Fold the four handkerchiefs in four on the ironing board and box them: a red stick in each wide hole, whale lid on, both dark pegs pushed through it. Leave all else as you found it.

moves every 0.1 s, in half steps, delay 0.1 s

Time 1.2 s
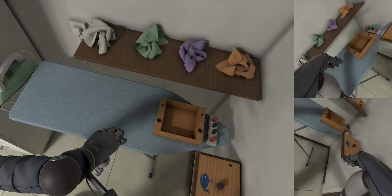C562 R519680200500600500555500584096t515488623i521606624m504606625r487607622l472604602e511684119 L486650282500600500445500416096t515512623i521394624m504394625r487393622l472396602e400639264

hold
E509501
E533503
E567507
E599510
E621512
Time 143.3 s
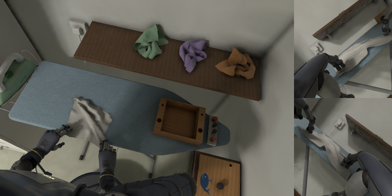C562 R469741306494581559492441580069t515505625i524589626m506589626r490540566l479539559e544677262 L420740322530581550459559430070t515496624i524411625m506411625r490460566l479461560e367681216

L501506508
Ri500501500 L503508507
L502508506
Rm499499500 L501508502
Ri501500500 L500506500
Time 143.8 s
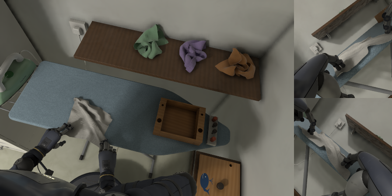C562 R469741306494581559492441580070t515505625i523590626m506589626r490540566l479539559e544677262 L421741324530581550459559430070t515496624i524411625m506410625r490460566l479461560e369682217

hold
Rm500499499
Lm500502500
Li500501500
L499504496m500502501
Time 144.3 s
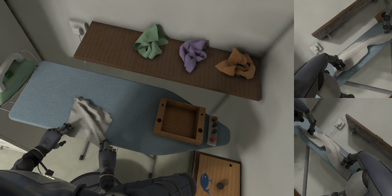C562 R469741306494581559492441580070t515505625i524590626m506589625r490540566l479539559e544677262 L421741324530581551459559430071t515496624i524410625m506410625r490460566l479461560e369682217

L496504489
Ri499499500 L494504483
Rm501500501 L493504481i499502501m501504500
L495504481m501505500
L495504481
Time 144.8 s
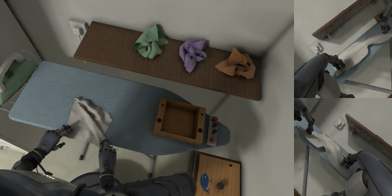C562 R469741306494581559492441580070t515505625i523589626m506589625r490540566l479539559e544677262 L420741321530581551459559430072t515496624i524409625m506408626r490460566l479461560e371680214

L494504485499502503500i500503500m500506499
Li500504500
L497504497498500501500m500506499
hold
Lm499505500
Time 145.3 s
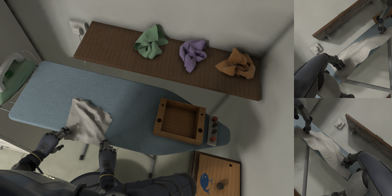C562 R469741306494581559492441580070t515505625i523589626m507589625r490540566l479539559e544677262 L419741319530581551459559431071t515496624i523410626m507410625r490460566l479461560e371679213

L499504498
Ri501499500 Li500504500
hold
Rm499500500
Li501503500m500505501
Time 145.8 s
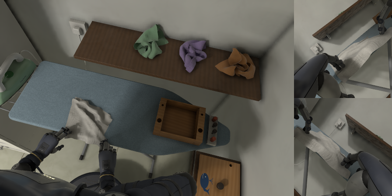C562 R469741306494581559492441580070t515505625i524589625m506589625r490540566l479539559e544677262 L419741318530581551459559431070t515496624i523411625m506411625r490460566l479461560e371679213

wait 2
Li500502500
Lm499504500e477502507
Ri499499500 Li500501500e460502513
Le457502516
Rm501499500 Le463500516
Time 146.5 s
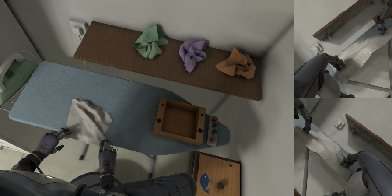C562 R469741306494581559492441580070t515505625i524589625m506590625r490540566l479539559e544677262 L419741318530581551459559431069t515496624i524412625m506411626r490460566l479461560e365679214

Li499500500e469500514
Le473502512
hold
Le479500512
Ri500500499m500499499 Lm500503499
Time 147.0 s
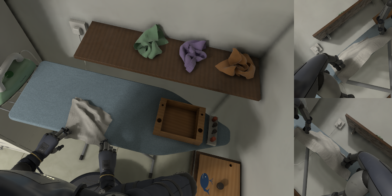C562 R469741306494581559492441580070t515505625i523589625m507589625r490540566l479539559e544677262 L419741318530581551459559431069t515496624i523412625m506411626r490460566l479461560e359679217

Li500499500e481500511
hold
Lm500503500e481500511
Ri500500501
Rm499500501 Le483500513
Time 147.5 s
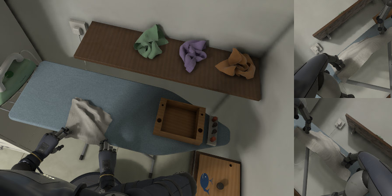C562 R469741306494581559492441580069t515505625i523589624m507589624r490540566l479539559e544677262 L419741318530581551459559431070t515496624i523411625m506411625r490460566l479461560e355679220

R501500502502500499500t500504500i500492501m499494501 L500504500500500500500t500495500i500506500m500507500
R500498506511502500500t500511500i500487500m500488501 L503502501507498495500t500488500i500513500m500513500e491502510
R502494510518504502500t500511500m500488500 L504500500514496493500t500488500
R502494510520506501500t500511500i500488500m500488500 L504498500516496492500t500489500i500512500m500512500
R502494510522506501500t500509500i500495500m500494500e482514503 L506498498517496489500t500499500i500503500m500501500
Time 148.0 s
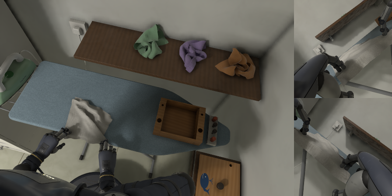C562 R469740307495575566494434575049t515514625i524578625m506578626r490540566l479539559e541679262 L420740319532575557463566435051t515485624i524420625m506419625r490460566l479461560e353680222

R500492511522506501500t500502500i500495500m500495500 L508496499517494489500t501490499i500506500m500506499r500500499l500500499
R500494513520504501500t500503500 L507494502515494490500t500499500m500504500r499500500l501500500
R500496506511502502500m500498499 L505496502511498494500t500497500i500505500l501500500
Rt501510498i500495499m500495498r500500498l500500499 Lt500499500i500502500m500501500r500500501l500500501
R500500500t500504499i500498499m500498499r499500500l500500501 Lt501480496i499509498m500508498r500500498l500500499
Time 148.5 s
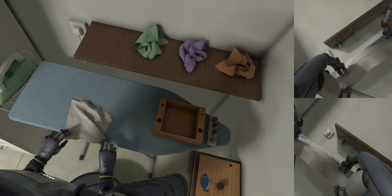C562 R469738310497564577497423564036t515521625i523571625m506572625r490540566l479539559e538682262 L421739320535565567470576442038t515480624i524428625m506427625r490460566l479461559e355682223

Rt499500500i500501500m500501501r500500501l500500501 Lt500498500i500501500m500502500r501500500l500499500
Rt499496501m500502501r500500501l500500501 Lt500489498i500506499m500506499r500500499l500500499
Lt499509502i501496501m500497501r500500501l500500501
Rt500499500 Lm500498501
hold
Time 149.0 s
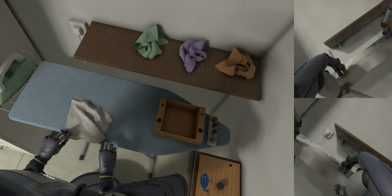C562 R469738310497564577497423564034t515522624i524571625m506571625r490540566l479539560e538682262 L421739320536565567470576442026t515472624i524432625m506431625r490460565l479461559e355682223

hold
hold
hold
R501498497t500505500i500496500m500495500 L499496498t500493500i500505500m500505500
R500496496 L499494496
R500494494i500496500 L499494496i500505500m500505500
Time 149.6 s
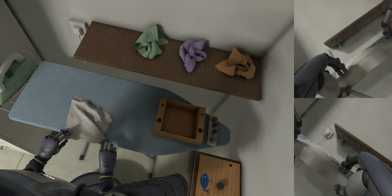C562 R469738310497564577497423564028t515525624i524569625m506568625r490540566l479539560e538681262 L421738319536565567470576442025t515473625i524433625m506432626r490460566l478461560e355681223

R500494494t500504500i500496500m500495500 L500492496t500495500i500505500m500505500
R500494496t500504500i500496500m500495500 L501492497t500496500i500505500m500505500
R500494496i500496500m500495500 L499492498t500495500i500505500m500505500
Rt500504500i500496500m500495500 L499496498502500499500t500495500i500505500m500506500
Rt500504500i500496500m500495500 Lt500495500i500505500m500506500
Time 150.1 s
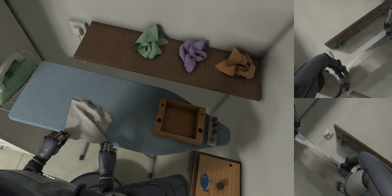C562 R469736308497564576497423564016t515531624i524563625m506561625r490540566l479539560e539681261 L421737319536564568470576443011t515466625i524440626m506439626r490460566l478461560e354680222

Rt500504500i500496500m500495500 Lt500495500i500506500m500506500
Rt500504500i500495500m500495500 Lt500495500i500506500m500506500
Rt500504500i500495500m500495500 Lt500495500i500506500m500506500
Rt500504500i500495500m500495500 Lt500496499i499503499m500502499
Rt500504500i500495500m500496500 Lt501489496i498506498m500505497r500500499l500500498
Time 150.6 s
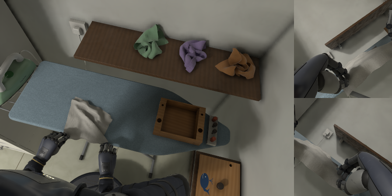C562 R469736308497564576497423564003t515537624i524556625m506553625r490540566l479539560e539681261 L421737319536564568470577443000t515459625i524448626m506448626r490460566l478461560e354681222

Rt500504500i500495500 Lt502482493i497509497m499508496r500500497l501500497
Rt500504500i500496500 Lt502482493i498509497m499509496
Ri500498500 Lt501492497i499504498m500504498r500500497l501499497
Rt500506498i499497499m500497498r500500499l500500499 Lt500498500i500502499m500501500r500500497
Rt501514495i498493497m499493496r500500497l500500497 Lr500500497l500500498
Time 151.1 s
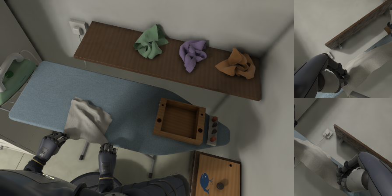C562 R469736308497564576497423564000t515541624i524551626m506551625r490540566l479539560e539681261 L421737319536564568470577443000t515456624i524449625m506449625r490460562l479460556e354681222

R499498498t502517493i498491496m499492495r500500498l501500498 L500498500t500498499i500501500m500501500l500500498
R500492494497500499500t501506497i500500499m500501499 L499490496499500503500t500504500i500496500m501495500r499500500l501500500
R500486489496500500500t500486500i502516501m501516501r500500501l500500501 L497484491497500503500t500516500i501486501m501484500r500500503l500500502
R500484487496500500500t500473501i502526501m501525501r500500502l500500502 L495480487494500502500t500523500i500481500m500478500r500500504l500502503
R500484487t500473502i500523501m500522501 L496482489t500521500i500482500m500481500r500500504l500502503
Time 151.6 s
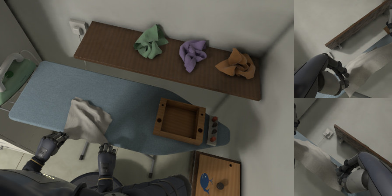C562 R469734306497566575497425566015t515533624i525563626m507563625r490540565l479539559e541680261 L420734317535566566469575441018t515469624i524437626m507435625r490460563l479461556e354678219

R499490492498500501500i499515499m500515500 L498488494498500501500t500512500i499488499l500501502
R499496498t500493500i498506499 Lm500496500r500500502
Ll500499501
hold
hold
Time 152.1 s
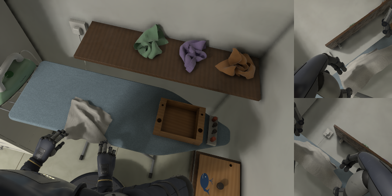C562 R469732305497567574497426567047t515516624i523578625m507578625r490540566l479539560e541680260 L420732316534567566469574441042t515481624i523425625m507425625r490460566l478461559e353677218

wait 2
R500484504494502500500 L498482507493500505500
R501464508485504499500e519482512 L497464516488500507500
R503450514478504499500e525474516 L497450527482498509500
R503446518474504499500e527472515 L499444537477498513500
R503448526472506500500e522472519 L500446545473498514500
